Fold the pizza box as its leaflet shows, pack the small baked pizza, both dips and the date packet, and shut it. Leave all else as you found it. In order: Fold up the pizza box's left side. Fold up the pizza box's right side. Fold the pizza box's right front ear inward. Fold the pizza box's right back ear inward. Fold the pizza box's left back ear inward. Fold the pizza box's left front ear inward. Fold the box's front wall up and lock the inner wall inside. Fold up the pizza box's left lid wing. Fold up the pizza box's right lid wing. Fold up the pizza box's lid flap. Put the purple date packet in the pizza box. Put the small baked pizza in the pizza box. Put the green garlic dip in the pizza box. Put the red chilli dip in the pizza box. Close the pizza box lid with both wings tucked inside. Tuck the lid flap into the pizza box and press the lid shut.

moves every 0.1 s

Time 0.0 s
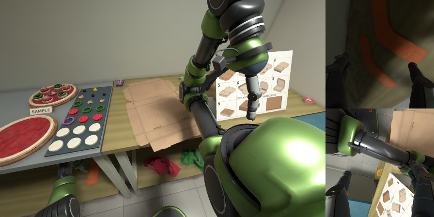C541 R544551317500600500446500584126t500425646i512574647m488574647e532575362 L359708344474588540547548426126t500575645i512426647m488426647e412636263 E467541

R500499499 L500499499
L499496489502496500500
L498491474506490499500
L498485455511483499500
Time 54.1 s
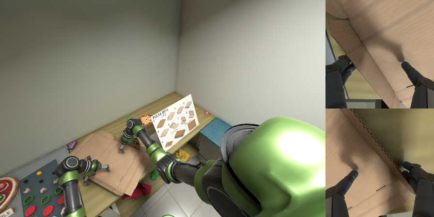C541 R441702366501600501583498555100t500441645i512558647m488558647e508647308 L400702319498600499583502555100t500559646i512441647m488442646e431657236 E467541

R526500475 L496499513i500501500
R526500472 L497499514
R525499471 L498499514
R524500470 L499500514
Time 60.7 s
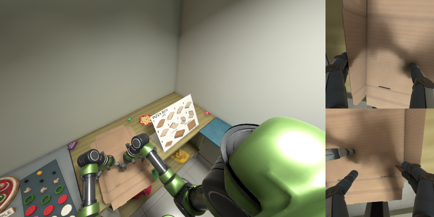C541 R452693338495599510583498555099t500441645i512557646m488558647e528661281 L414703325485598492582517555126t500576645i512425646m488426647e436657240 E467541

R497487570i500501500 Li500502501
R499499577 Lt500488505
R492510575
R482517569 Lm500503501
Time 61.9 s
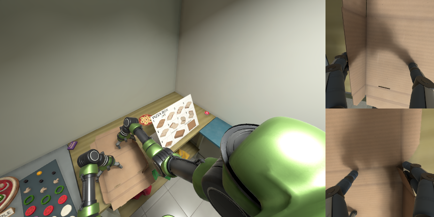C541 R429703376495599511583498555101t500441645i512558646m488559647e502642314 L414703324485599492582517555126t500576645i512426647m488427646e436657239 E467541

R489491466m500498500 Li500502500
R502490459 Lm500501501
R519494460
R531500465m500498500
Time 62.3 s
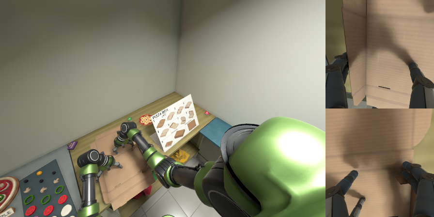C541 R431700363495599511583498555100t500441645i512558646m488558646e506648305 L414703324485599492582517555126t500576645i512427647m488426647e436657239 E467541

R537507477 Li500500501
R535511488
R524509496 Lt500486506
R512502497t500497500i500503500m500504500 Lt500486505
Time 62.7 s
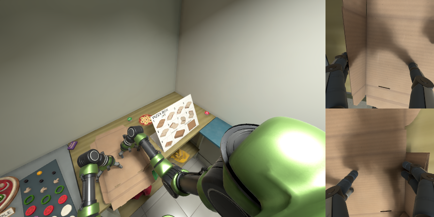C541 R441703359495599511583498555099t500441645i512558646m488556646e514654297 L414703325485599492582517555126t500576646i512426647m488426647e436657239 E467541

R500482492t500488500i500512500m500514500 Lt500486505i500501500
R495465486t500487501i500511501m500518500 Lt500486505m500501501
R505460488i500508501m500516500
R521468494t500494500i500506500m500511498
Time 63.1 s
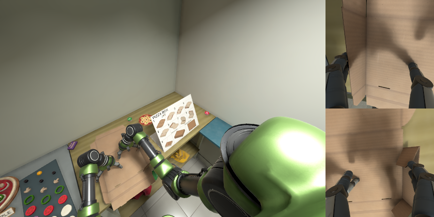C541 R442692355495599511583498555126t500427646i512570647m488576646e515655296 L414703325485599492582517555126t500576646i512426647m488426647e436657239 E467541

R540487502m500501500 Lm500501500
R549504506499500499500m500497500
R540524502494500496500 Lt500485505i500499500
R523535495490500492500
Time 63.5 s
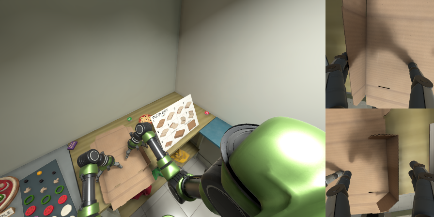C541 R455695356497600508583498555126t500425646i512574647m488574646e521657293 L414703325485599492582517555126t500575646i512426647m488426647e436657239 E467541

R501532486493500490500
R487522481498500490500 Lt500486504
R479512480502500492500 Li500501500
R479507483503500494500
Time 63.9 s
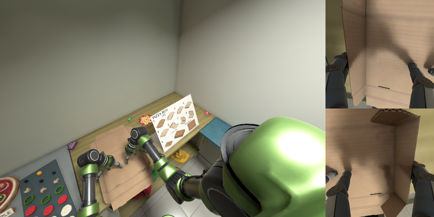C541 R452702350508600505583491555126t500425646i512575646m488575646e519657293 L414703325485599492582517555126t500575645i512426647m488426647e436657239 E467541

R486505488504500495500
R494507493505500494500m500499501 Lt500486505
R501510495505500492500m500498502
R504511496505500491500i500496502m500497502
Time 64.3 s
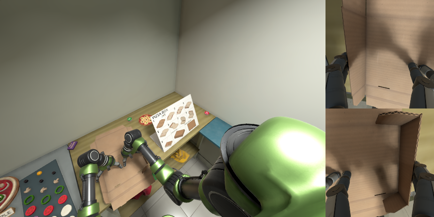C541 R450703348514598510582482554126t500424645i512576646m488576646e516657292 L414703325485599492582517555126t500575645i512426646m488426647e436657239 E467541

R505512496504500493500m500496502
R504513496503500494500i500497501
Rt500503501m500497501
Lt500487505m500501500
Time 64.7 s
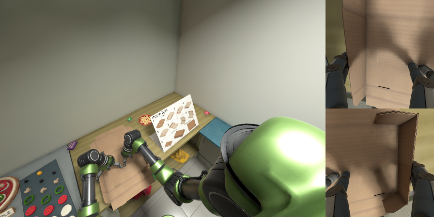C541 R450703349515598511582481553126t500422644i512573647m488574647e516657292 L413703325485599492582517555126t500575645i512426646m488426647e435657239 E467541

Rt500504501
Rt500505502
R504514497m500498500 L498510495496501503500
R505516498t500505503 L498503498500501497500
R505518498t500506503 L490497499503500493500t500488501i500509500m500506500
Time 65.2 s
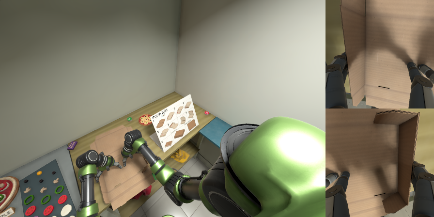C541 R450703348514598511582482554126t500421644i512573647m488573647e516657291 L413703324489599493582513555126t500570647i512426646m488426646e435657239 E467541

L479492500504501492500t500489499i500512500m500501500
Rt500509504 L471491506505501493500i500499500
Rm500499501 L470494516505501497500t500501499i500499500m500502500
Rt500510504 L472499524505500500500t500494501i500509501m500514502
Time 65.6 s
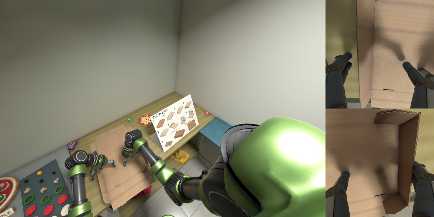C541 R450703349513599510583483554126t500422644i512574646m488575646e517657292 L405701328496600499583503555115t500563646i512431647m488430647e431656241 E467541

Rt500510504 L474501529505500502500t500498500i500503500m500503500
Rt500510504 L474502530505500502500t500498499i500503499m500507499
Rt500511504 L474502530505500503500t500500499i500502499m500502499
Rt500511505 L474502530505500503500
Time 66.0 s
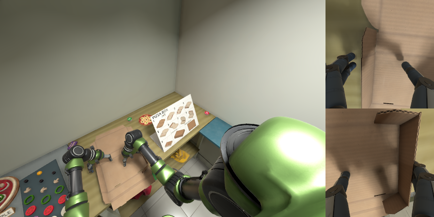C541 R450703349513599510583483554126t500423644i512574646m488575646e517657291 L396702338494600505583502555104t500560646i512438647m488439647e426651249 E467541

Rt500512505 L475502531505500503500i500505500m500504500
Rm500496501 L483503532504500502500t500490501i500506501m500508501
Rt500512505m500496502 L498504534t500500499i500502500m500503500
Rt500513505 L512504533t500502500
